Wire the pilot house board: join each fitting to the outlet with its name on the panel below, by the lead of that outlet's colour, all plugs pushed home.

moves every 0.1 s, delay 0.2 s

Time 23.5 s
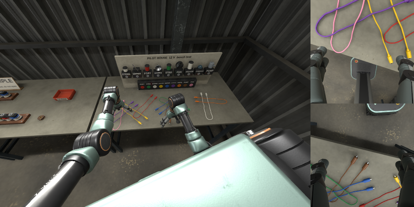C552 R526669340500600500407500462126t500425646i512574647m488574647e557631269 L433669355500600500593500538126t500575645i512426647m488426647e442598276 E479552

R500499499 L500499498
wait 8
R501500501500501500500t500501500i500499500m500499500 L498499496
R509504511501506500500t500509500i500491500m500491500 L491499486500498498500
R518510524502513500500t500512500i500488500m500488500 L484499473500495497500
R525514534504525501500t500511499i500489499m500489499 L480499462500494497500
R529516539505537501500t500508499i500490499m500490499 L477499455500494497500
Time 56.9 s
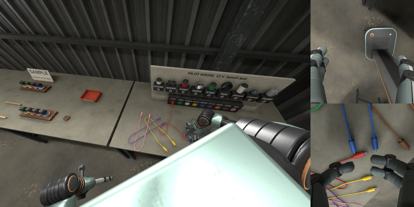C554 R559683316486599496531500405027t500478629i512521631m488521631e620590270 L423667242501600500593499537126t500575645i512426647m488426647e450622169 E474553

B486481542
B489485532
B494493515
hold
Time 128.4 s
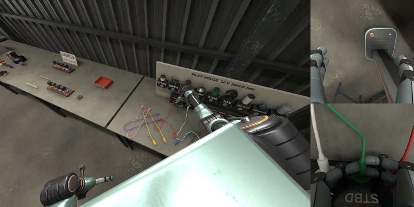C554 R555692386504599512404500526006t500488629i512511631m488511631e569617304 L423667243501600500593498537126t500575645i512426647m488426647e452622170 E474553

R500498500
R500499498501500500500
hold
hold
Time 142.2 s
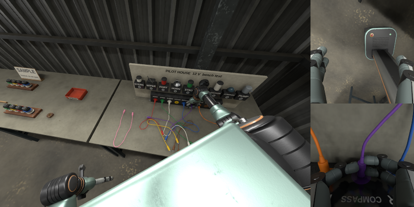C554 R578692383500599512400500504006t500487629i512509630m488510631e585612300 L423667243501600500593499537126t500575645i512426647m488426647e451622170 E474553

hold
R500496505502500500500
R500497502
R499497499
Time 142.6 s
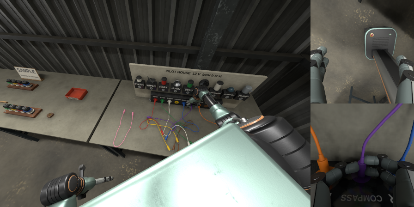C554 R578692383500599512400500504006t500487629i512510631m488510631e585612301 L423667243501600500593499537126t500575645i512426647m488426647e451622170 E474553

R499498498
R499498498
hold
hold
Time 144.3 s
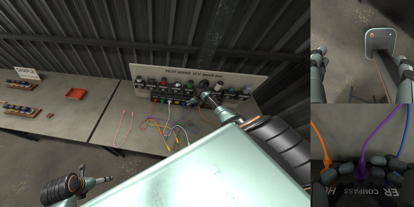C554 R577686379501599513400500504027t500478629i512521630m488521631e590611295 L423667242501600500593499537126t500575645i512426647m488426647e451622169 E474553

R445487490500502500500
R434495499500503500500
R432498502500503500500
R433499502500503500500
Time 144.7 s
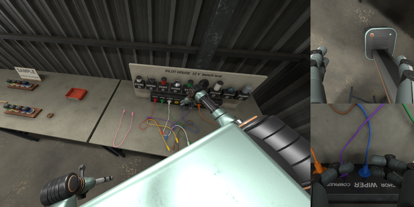C554 R558678373501599514400500507026t500478629i512521630m488521631e590614291 L423667243501600500593499537126t500575645i512426647m488426647e451622170 E474553

R434499501500503500500
R435498500501503500500
R434498500501503500500
R436499500500503500500
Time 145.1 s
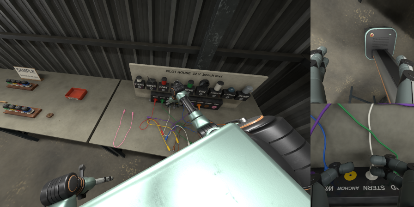C554 R530678373502599514401500512026t500478629i512521630m488521631e565624292 L423667242501600500593499537126t500575645i512426647m488426647e451622169 E474553

R438499501500502500500
R446499501501502500500
R458499500
R474499499
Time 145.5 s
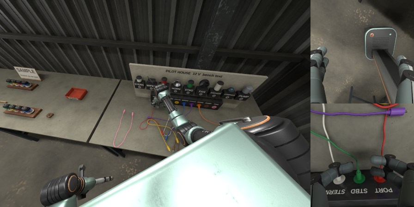C554 R503678373502599514401500515026t500478629i512521630m488521631e539624293 L423667242501600500593499537126t500575645i512426647m488426647e452622169 E474553

R491499499
R499499499
hold
hold
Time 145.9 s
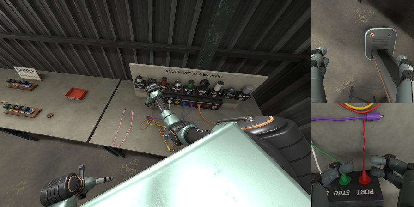C554 R494678373503599515401500516026t500478629i512521630m488521631e529621294 L423667242501600500593499537126t500575645i512426647m488426647e452622169 E474553

hold
hold
R502499499
hold
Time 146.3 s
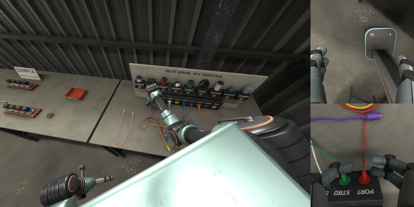C554 R494678373502599515401500516026t500478629i512521630m488521631e529621294 L423667242501600500593499537126t500575645i512426647m488426647e451622169 E474553

hold
hold
B501501505
B504504518
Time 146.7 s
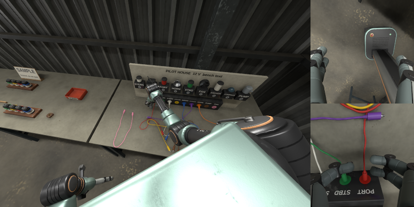C554 R494678373502599515401500516026t500478629i512521630m488521631e529621294 L423667242501600500593499537126t500575645i512426647m488426647e451622169 E474553

B508509536
B511513552
B512514558
B512513556
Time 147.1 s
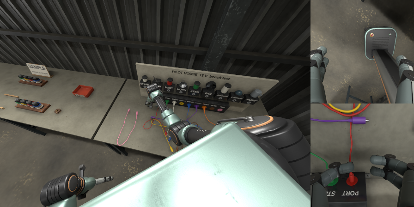C554 R493678373502599515401500516026t500478629i512521630m488521631e530621294 L422667242501600500593499537126t500575645i512426647m488426647e450622170 E474553

B510511546
B506508531
hold
hold
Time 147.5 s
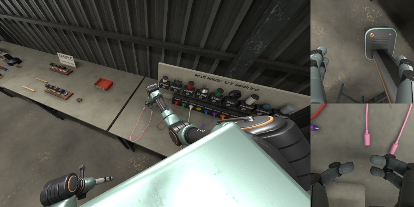C554 R495678373503599515401500516026t500478629i512521630m488521631e532621293 L424668242502600500593498537126t500575645i512426647m488426647e453622169 E474553

hold
hold
hold
hold
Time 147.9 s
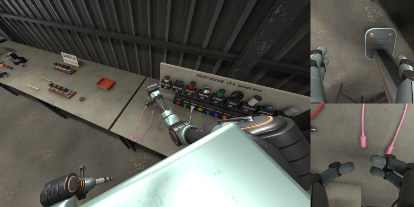C554 R494678373502599515401500516026t500478629i512521630m488521631e529622294 L423667242501600500593499537126t500575645i512426647m488426647e451622169 E474553

hold
hold
hold
hold
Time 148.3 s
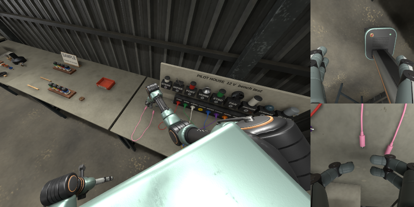C554 R494678373503599515401500516026t500478629i512521630m488521631e530621294 L423667242502600500593499537126t500575645i512426647m488426647e452622169 E474553

R500507497499500500500
R499516495
R498524492497500501500
R498529490496501501500
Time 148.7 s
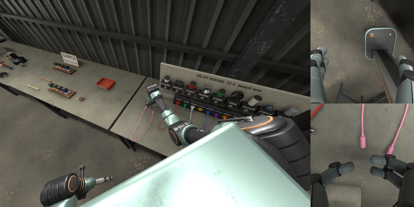C554 R494680373503599514401500516026t500478629i512521630m488521631e529621294 L423667242501600500593499537126t500575645i512426647m488426647e451622169 E474553

R499530492497501501500
R499528493498500501500
R499522496
R500516499
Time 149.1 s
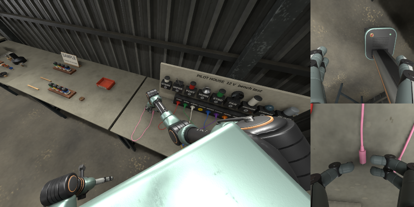C554 R493693369502600509401500517026t500478629i512521630m488521631e529621294 L423667242501600500593499537126t500575645i512426647m488426647e451622169 E474553

R500510499500500500500
R501506499t500504500i500496500m500496500
R500503499i500495500m500495500
Rt500504500m500495500
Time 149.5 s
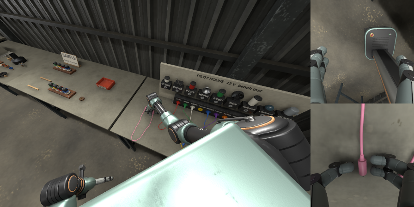C554 R493699369502600508401500517026t500478629i512521630m488521631e528620296 L423667242501600500593499537126t500575645i512426647m488426647e452622169 E474553

Rt500503500i500495500m500495500
Rt500503500i500495500m500495500
Rt500503500i500495500m500495500
R501499499t500504500i500495500m500495500
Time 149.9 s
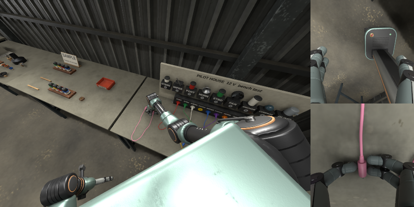C554 R493700369501600508401500517015t500483629i512515630m488515631e528620296 L423667242501600500593499537126t500575645i512426647m488426647e451622169 E474553

Rt500499500i500500501m500499500
Rt500509494i500493496m500493495
Rt500518487i500486491m500485490
R501498500t500523482i500481487m500481487
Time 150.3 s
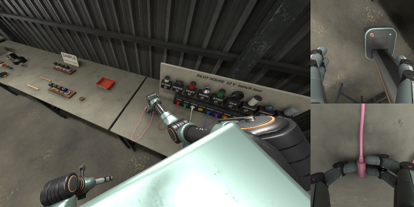C554 R493700369501600508401500517012t500483630i512512631m488512631e528620296 L423667242501600500593499537126t500575645i512426647m488426647e452622169 E474553

R500495500t500523483i500480487m500480487
R500491499
R500485498
R501479499i500480487m500479487
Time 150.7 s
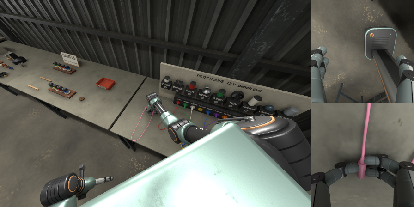C554 R493699369501600508401500517006t500487628i512510630m488510629e528620296 L423667242501600500593499537126t500575645i512426647m488426647e451622169 E474553

R501471499
R504465497
R517465487500498500500
R532469476500496500500
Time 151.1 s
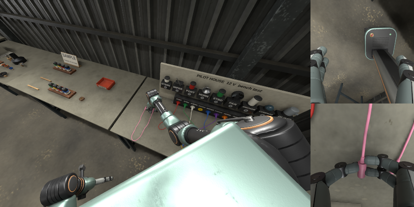C554 R493689369501600509401500517006t500487628i512510630m488510630e529621294 L423667242501600500593499537126t500575645i512426647m488426647e451622169 E474553

R544480468500495500500
R551492463500495500500
R553499461501495500500
R552500462501494500500
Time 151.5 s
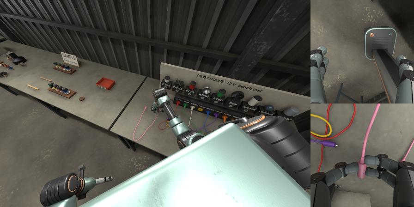C554 R507678358500600509401499511006t500487628i512510630m488510630e540627284 L423667242501600500593499537126t500575645i512426647m488426647e452622169 E474553

R552500462500494499500
R551500463500494499500
R553500462500494500500
R552500462501494500500
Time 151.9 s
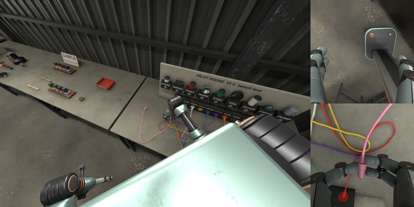C554 R529678343500599511400500503006t500487628i512510630m488510630e565630270 L423667242501600500593499537126t500575645i512426647m488426647e451622169 E474553

R548500465501495500500
R544499468500496500500
R539499471500496500500
R533500475500497500500
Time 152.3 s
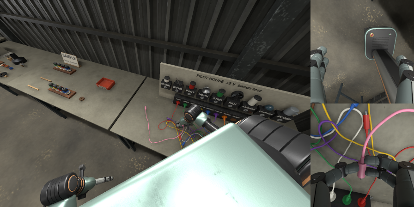C554 R550678328499599512400500495006t500487628i512510630m488510630e599615262 L423667243501600500593499537126t500575645i512426647m488426647e451622170 E474553

R523501482
R516500488499499500500
R508499493
R503499498
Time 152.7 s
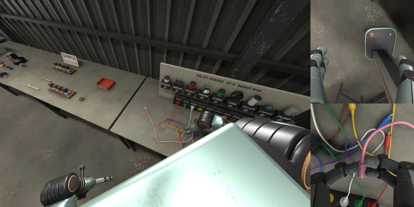C554 R563679318499599512400500491006t500487628i512510630m488510630e621587269 L423667242501600500593499537126t500575645i512426647m488426647e451622169 E474553

hold
hold
hold
hold
hold
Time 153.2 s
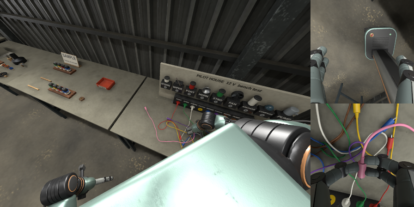C554 R565679318499599511400500491006t500487628i512510630m488510630e623581273 L423667242501600500593499537126t500575645i512426647m488426647e451622170 E474553

R498499499
hold
hold
hold
B498498497
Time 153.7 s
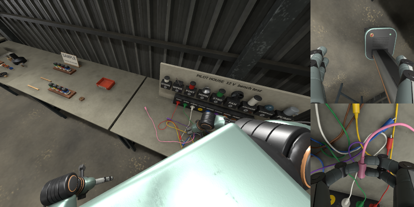C554 R564679317499599511400500491006t500487628i512510630m488510630e623582273 L423667242501600500593499537126t500575645i512426647m488426647e451622169 E474553

B493490488
B484479474
B475468461
B468460450
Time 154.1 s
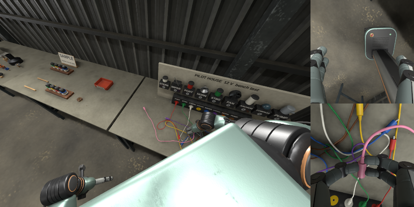C554 R566678317499599511400500491006t500487628i512510630m488510630e624582274 L424668242502600500593498537126t500575645i512426647m488426647e453622169 E474553

R508501498 B464455443
B461453439
B463455442
B466459447
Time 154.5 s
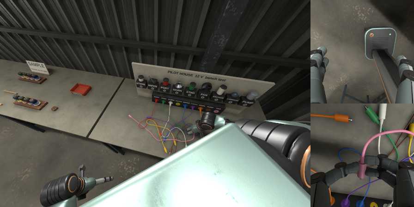C554 R565679317499599511400500491006t500487628i512510630m488510630e618581275 L423667242501600500593499537126t500575645i512426647m488426647e449622168 E474553

B471464453
B479474465
B488485479
hold
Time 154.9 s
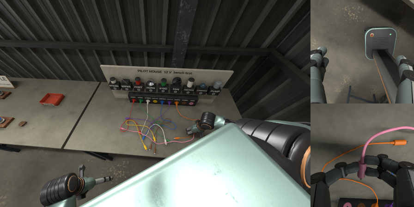C554 R564679317498599512400499491006t500487628i512510630m488510630e619582275 L422667242501600500593499537126t500575645i512426647m488426647e448622169 E474553

hold
hold
hold
hold
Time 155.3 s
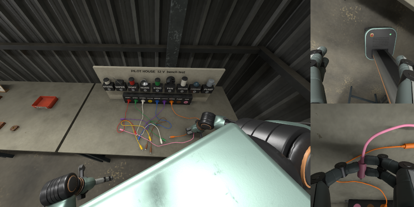C554 R564679317499599512400500491006t500487628i512510630m488510630e623582272 L423667242501600500593499537126t500575645i512426647m488426647e450622169 E474553

hold
hold
hold
hold
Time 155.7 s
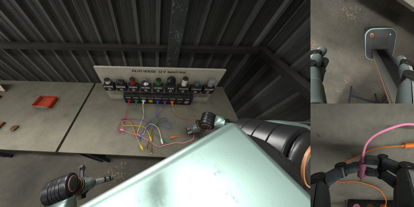C554 R564679317499599511400500491006t500487628i512510630m488510630e622582273 L423667242501600500593499537126t500575645i512426647m488426647e450622169 E474553

hold
hold
hold
R501499515
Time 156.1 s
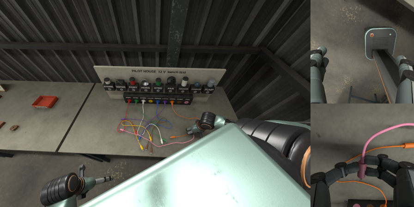C554 R565679317499599511400500491006t500487628i512510630m488510630e623582273 L423667242501600500593499537126t500575645i512426647m488426647e451622169 E474553

R502498532
R502498548
R503498557499500499500
R503499563
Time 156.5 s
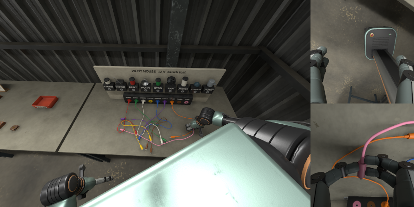C554 R565679327499599511400500491006t500487628i512510630m488510630e621585274 L423667243501600500593499537126t500575645i512426647m488426647e451622170 E474553

R502499564499500500500
R502502562
R503507560500500499500
R503518553500500499500
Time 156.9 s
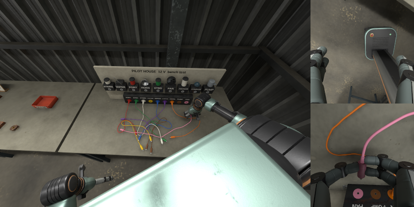C554 R566679353498600509400499491006t500487628i512510630m488510630e609602280 L423667242501600500593499537126t500575645i512426647m488426647e451622169 E474553

R502528543
R501528529
R501522519501500499500
R502511508
